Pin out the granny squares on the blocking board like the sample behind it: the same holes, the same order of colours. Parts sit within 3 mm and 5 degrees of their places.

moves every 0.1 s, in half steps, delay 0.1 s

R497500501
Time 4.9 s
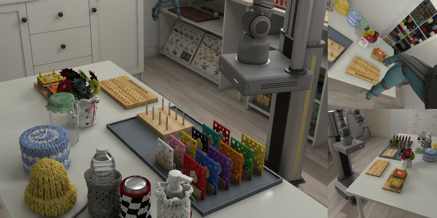C527 R505628695500600500403500475080t513490603i518589604m503590605e605575723

Rm500499500
Ri498500500m500484499
Ri496500500m500463488
Ri496500500m501453468
Ri497500500m502464463
Rm501484473
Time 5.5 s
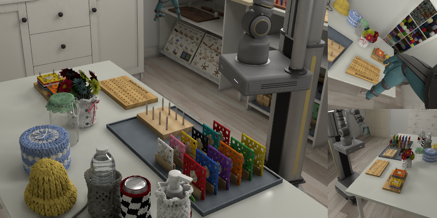C527 R504628695500600500403500476062t513490603i514589604m504541578e605575723

Rm501496488
Rm500499494
R500500500m500500496
R498508488t500506501i500495501
R497522471500502500500t500511501i500489501
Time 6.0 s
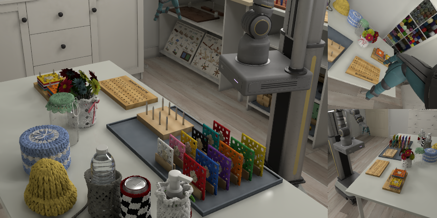C527 R505628695500600500403500476060t513490603i513589604m505537563e605575723

R495544444500508500500t500512501i500488501
R494564417500514500500t500512500i500487500
R493582393500522500500t500512500i500487500
R491594377500526500500t500512500i500488500
R491598371498528499500t500513500i500488500
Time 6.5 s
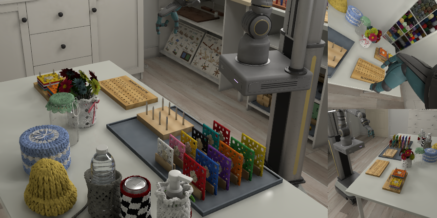C527 R504640680500600501401500485032t513508605i513569605m505537563e600574719

R490598370497530501500t500510500i500489500
R491598372497528501500t500508500i500495500
R491600377497524503500t500502500i500495500
R493598393t500503500
R495592413499508502500t500503499i500496499
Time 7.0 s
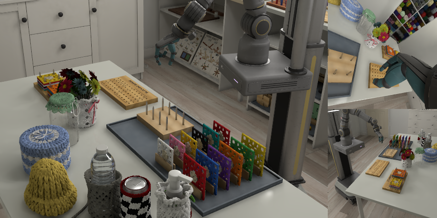C527 R502661653501600500400501504015t513519605i513557605m505537563e577578709

R495576444t501517495i502484495m500500498
R496558472t500503499i500497499m500500499
R498536490t501512497i501489497m500500498
Rt499494502i498509502m500500501
hold
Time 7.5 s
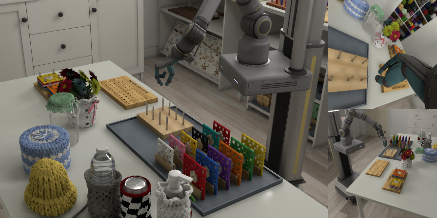C527 R501675643500600501400500506000t514531602i514546603m505537561e566586699

hold
hold
Ri500501501
R499500502
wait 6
R499498502
R498498504
hold
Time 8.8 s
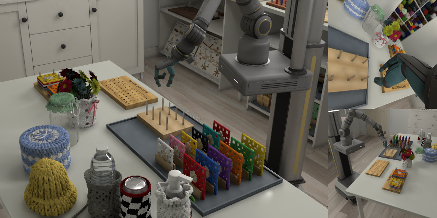C527 R501675643500600500400500506010t512523604i513555606m505537562e566586698

hold
hold
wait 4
R498518495
R495540491
R495566491
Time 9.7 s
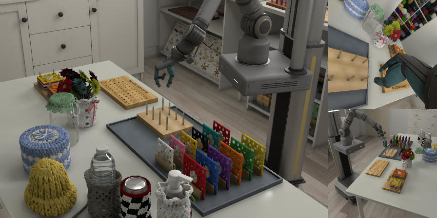C527 R501677643500600500400500506010t512523604i513555606m505537562e565587698

R495576496
R498568499
R499550502
R500528500
R499512502
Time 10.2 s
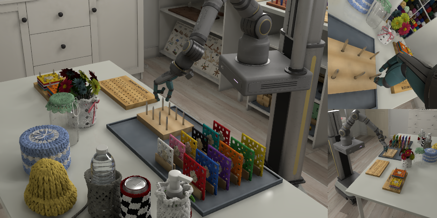C527 R501690642500600500400500506010t512523604i513555606m505537562e561592693

hold
hold
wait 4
Rt500505500i500494500
hold
Ri500493499
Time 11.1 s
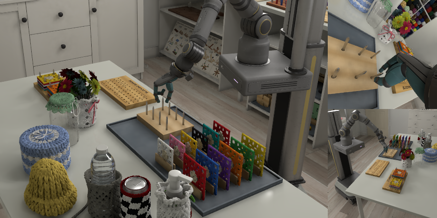C527 R500691642500600500400500506005t512526604i513552606m505537562e560593692

Rt500504500i501493500
Rt500503500
Rt500504500i501494499
Rt500502500
Rm500500499
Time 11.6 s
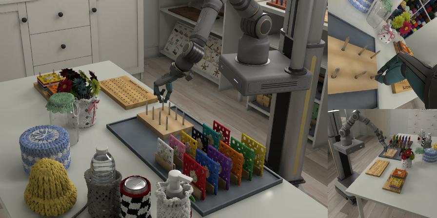C527 R500691642500600500400500506000t513529605i514545606m505537562e560593692

Rm500500498
hold
Rt501503499m500500498
hold
hold
hold
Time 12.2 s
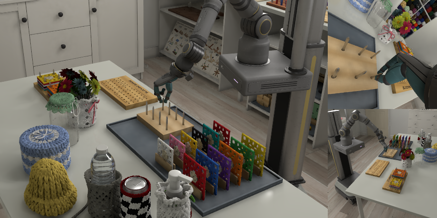C527 R500691642500600500400500506000t513529605i514545606m505537560e560593692

hold
hold
R499486502
R499462502
R489442515
R472432540
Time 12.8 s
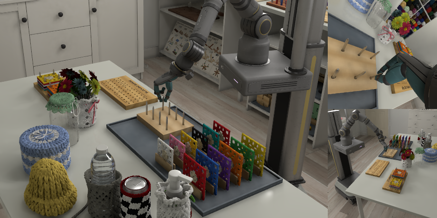C527 R500689642500600500400500506000t513529605i514545606m505537560e561592693

R454444569
R436466595
R427488608
R422500613
R422504615
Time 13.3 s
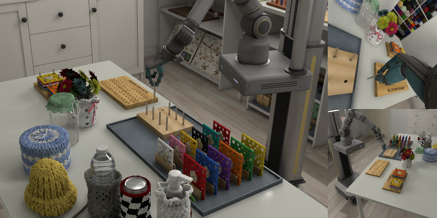C527 R491679656500600500400500506000t513529605i514545606m505537560e563587702

R422504615
R421504616
R421504616
R422504615
R422504615
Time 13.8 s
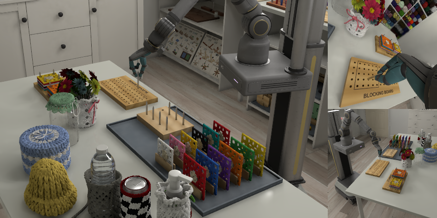C527 R472681683500600500400500506000t513529605i514545606m505537560e556589713

R422504615e459532567
R422504615
R423508611
R429514602
R444522581
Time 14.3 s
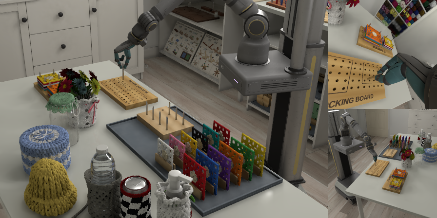C527 R457682704501600500400501506000t513529605i514545606m505537560e548595724

R465530553
R483526525499500502500
R494516508
R499506502
hold
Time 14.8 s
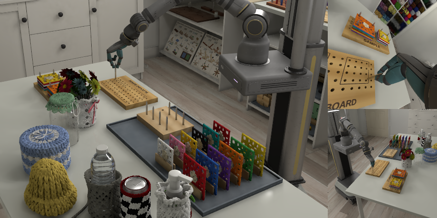C527 R449687715500600500400500506000t513529605i514545606m505537560e544603731

hold
hold
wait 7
R504502500
R507504499
hold
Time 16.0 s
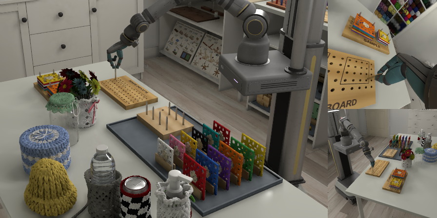C527 R450687715500600500400500506000t513529605i514545606m505537560e544602730

R504502500
hold
hold
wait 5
R499502502
R499506502
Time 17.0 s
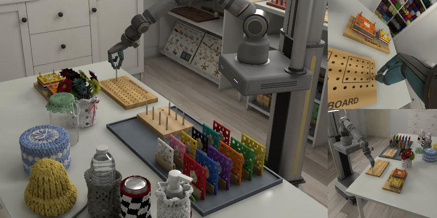C527 R451688715500600500400500506000t513529605i514545606m505537560e544602730

R500508500
R500506500
hold
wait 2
R500506500
R500514500
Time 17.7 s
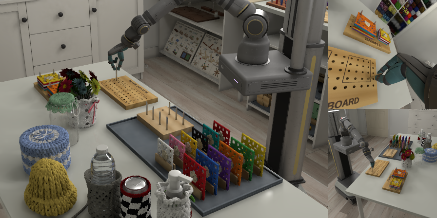C527 R451689715500600500400500506000t513529605i514545606m505537560e543603730

R498518499
R498516499
R498510499
hold
R500502500
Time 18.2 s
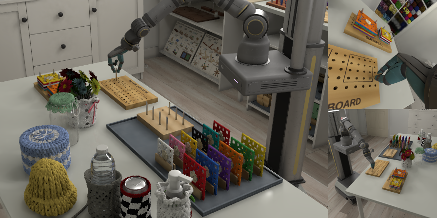C527 R450692715500600500400500506000t513529605i514545606m505537560e542604729

hold
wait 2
Rt500502499i500498499
Rt500501500i500499500
R500498500t500499500i500501500
Ri500501500
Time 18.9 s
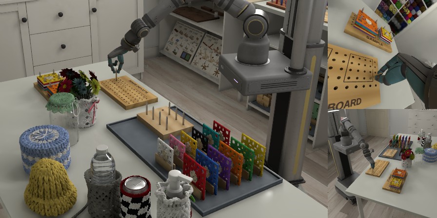C527 R450692715500600500400500506000t513529604i514545606m505537560e542604729

Rt500498500i500502500
Rt500497500i500503500
Rt500494500i499507500
Ri499508500m500500501
Rt500497500m500500502
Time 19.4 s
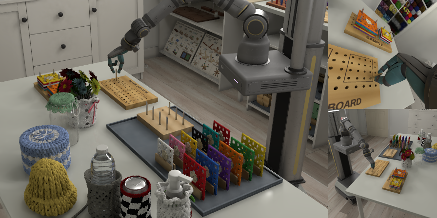C527 R450692715500600500400500506005t513526605i514549606m505537560e542604729

hold
hold
Rm500500501
hold
hold
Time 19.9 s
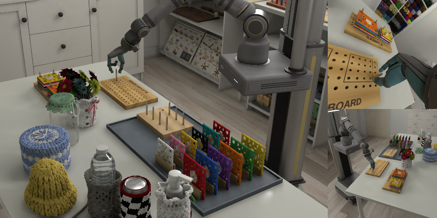C527 R450692715500600500400500506011t513523605i513555606m505537562e542604729

R500498500
R500496500
hold
R500494500
R500488500
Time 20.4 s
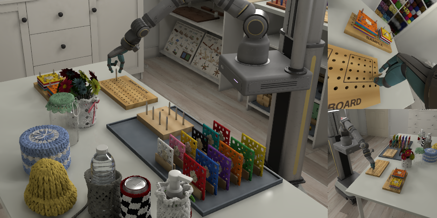C527 R450692715500600500400500506011t513523605i513555606m505537562e542604729

R500470500
R502452496
R512442470
R527444442
R540458410e528462460
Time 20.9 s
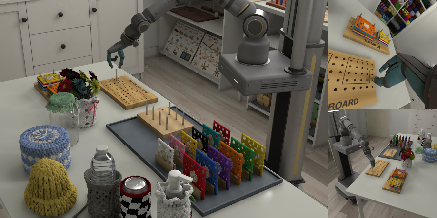C527 R451685714500600500400500506011t513523605i513555606m505537562e545601729

R547476392
R550492382
R550498380
R552500381
R552500381
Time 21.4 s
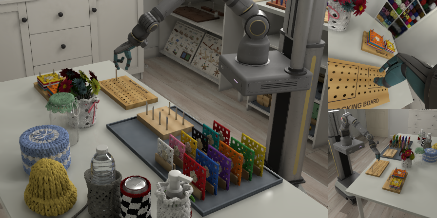C527 R460680692500600500400500506011t513523605i513555606m505537562e550594718

R552500381
R551500383
R551500383
R552500381e507508453
R552500381
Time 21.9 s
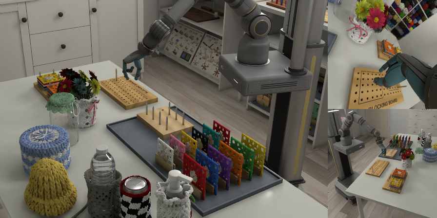C527 R471680666500600500400500506011t513523605i513555606m505537562e554593705

R552500381
R551504383
R550514386
R538534410
R526552437
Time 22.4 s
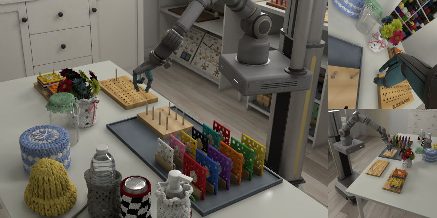C527 R483681640500600500400500506011t513523605i513555606m505537562e555597694

R513556469
R505546487
R501528498
hold
hold
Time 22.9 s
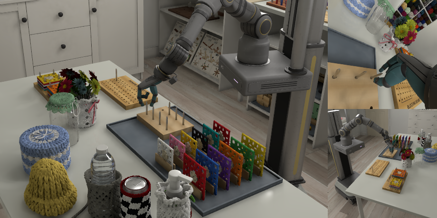C527 R486691632500600500400500506011t513523605i513555606m505537562e553604687

hold
hold
hold
hold
R499498502
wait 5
R498498504
hold
hold
hold
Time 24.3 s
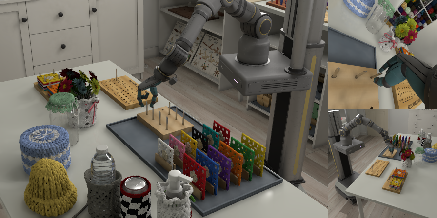C527 R486691632500600500400500506011t513523605i513555606m505537562e553603687

hold
Rt500506500i500494500
hold
Ri501493500
Rt500505500i501493500
Rt500505500i501493500
Rt500505500i501494499
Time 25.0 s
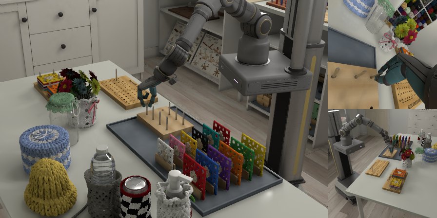C527 R486691632500600500400500506000t513529605i513547606m505537562e553603687

Rt500502499
Rt500503498i500495498m500500499
Rm500500498
hold
Rt501504499m500500498
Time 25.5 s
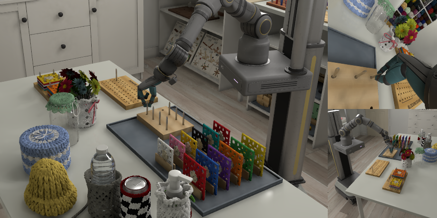C527 R486691632500600500400500506000t512529604i514544606m505537561e553603687

hold
hold
hold
R499486502
R499462502
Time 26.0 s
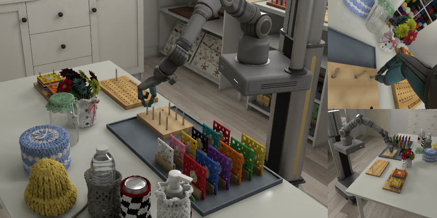C527 R486691632500600500400500506000t513530604i514545606m505537560e553603687

R489442515
R474434541
R455444572
R440466596
R430488610e480488559
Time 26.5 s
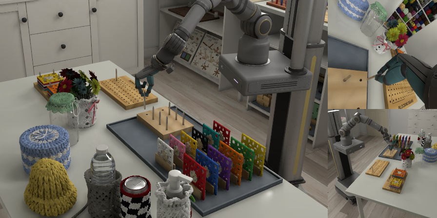C527 R481680640500600500400500506000t513530604i514545606m505537560e554597694

R425500616
R425504616
R424504618
R427504617
R426504619
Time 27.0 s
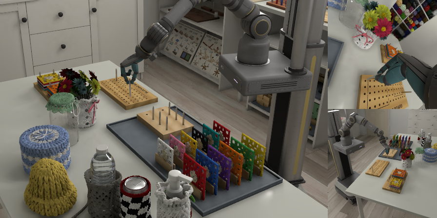C527 R467680661500600500400500506000t513530604i514545606m505537560e550597704

R427504617
R425504616
R425506616
R424506618
R429508613
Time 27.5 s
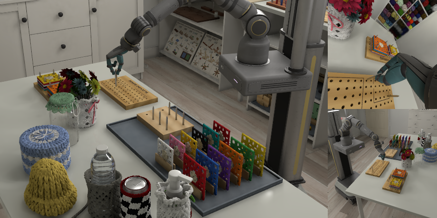C527 R449681689500600500400500506000t513530604i514545606m505537560e542604718

R434514605
R449522580
R468530551
R485526526
R494516508
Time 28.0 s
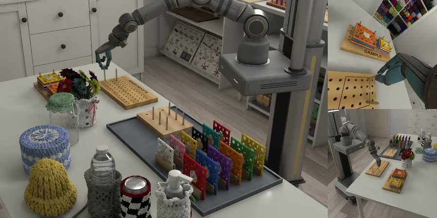C527 R438685706500600500400500506000t513530604i514545606m505537560e537613725

R498506504
hold
hold
hold
hold
hold
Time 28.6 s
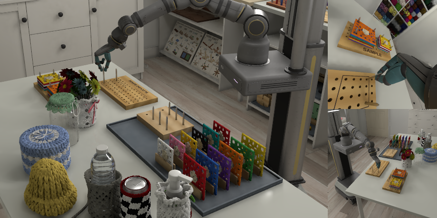C527 R438687707500600500400500506000t513530604i514545606m505537560e536615725

Re500502506
R501500498
hold
hold
hold
hold
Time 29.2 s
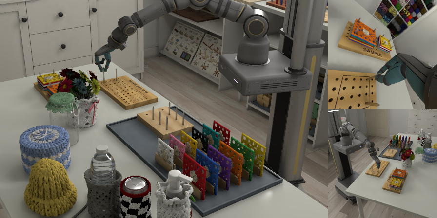C527 R438687707500600500400500506000t513530604i514545606m505537560e536615726

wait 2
R500500500
R499504502
R499506502
R499508502
R500506500
hold
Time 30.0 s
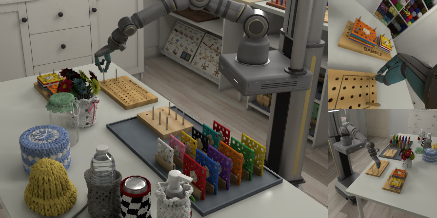C527 R438688707500600500400500506000t513530604i514545606m505537560e536615726

hold
hold
R500506500
R500514500
R500518500
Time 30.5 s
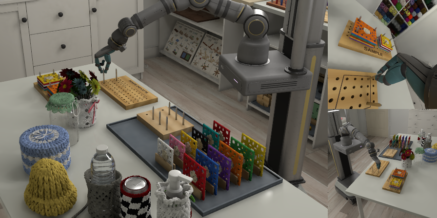C527 R438690707500600500400500506000t513530604i514545606m505537560e536616725

R500516500
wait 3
R500500500
hold
hold
Rt500502500i500498500
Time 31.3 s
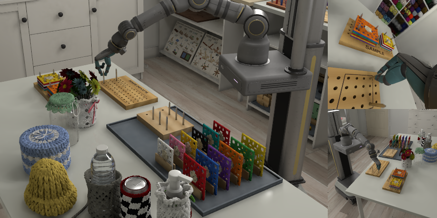C527 R438692707500600500400500506000t513530604i514545606m505537560e535617725

Rt500499500i500499500
Ri500501500
Rt500498500i500501500
Rt500498500i499504500
Rt500498500i499506500
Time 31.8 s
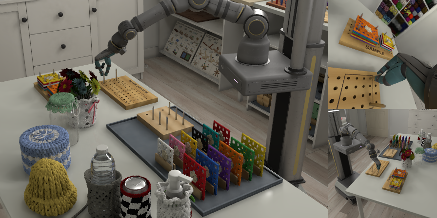C527 R437692707500600500400500506001t512527605i514544606m505537560e535617725

Rt500493500i498516500m500500501
Rt500495500i498514500m500500502
Rt500498500i499507499
hold
Rm500499501
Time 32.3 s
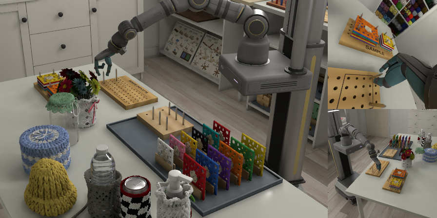C527 R437692707500600500400500506012t512522605i512556606m505537561e535617725

hold
hold
R502498501
R502496501
hold
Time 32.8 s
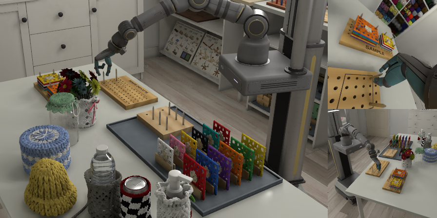C527 R438692707500600500400500506011t512523605i512556606m505536562e535617725

R499494502
R500492500
R500478500
R500456500
R515440485
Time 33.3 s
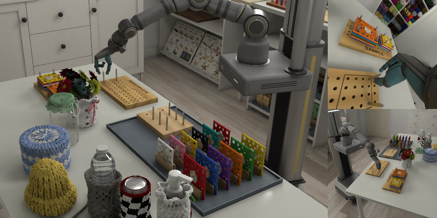C527 R438690707500600500400500506011t512523605i512556606m505536562e536616725

R540438456
R570454427
R587474406
R595488399e548432453
R598498396
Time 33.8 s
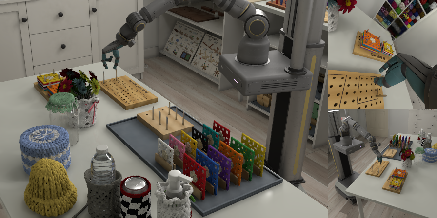C527 R449680694499600500400499506011t512523605i512556606m505536562e542603721

R597500398
R598500396
R597500398
R598500396
R598500396
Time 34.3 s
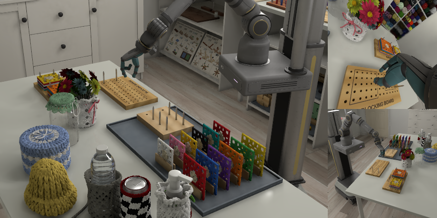C527 R470680672499600500400499506011t512523605i512556606m505536562e553593709

R596500395
R595500397
R595500397e526496463
R597502398e522500464
R597506398
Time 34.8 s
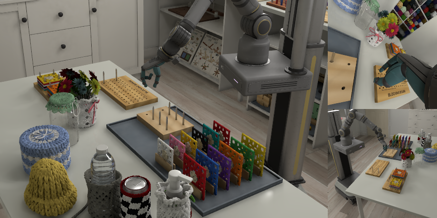C527 R491680649500600500400500506011t512523605i512556606m505536562e561589699

R587520406
R571540424
R547554450
R523556475
R508542492
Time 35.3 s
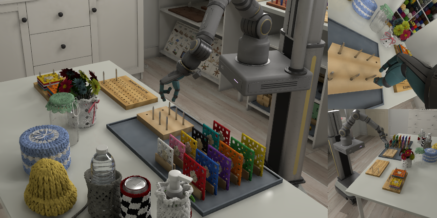C527 R507688632500600500400500506011t512523605i512556606m505536562e563594689

hold
hold
R499502502
R499500502
hold
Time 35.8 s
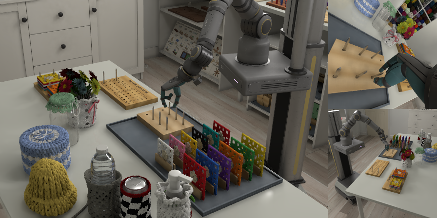C527 R507691632500600500400500506011t512523605i512556606m505536562e562595687

hold
hold
hold
R497498503
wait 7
Rt500506500i501493500
hold
Rt500506500i501492500
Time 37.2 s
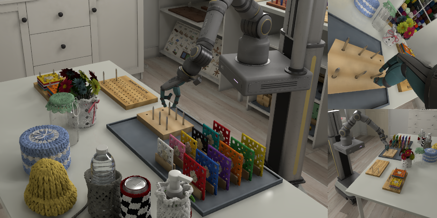C527 R507691632500600500400500506007t512525605i513553606m505536562e562595687

Rt500506500i501493500
Rt500506500i501493499
Rt500506500
Rt501504498i501495498
Rm500500498
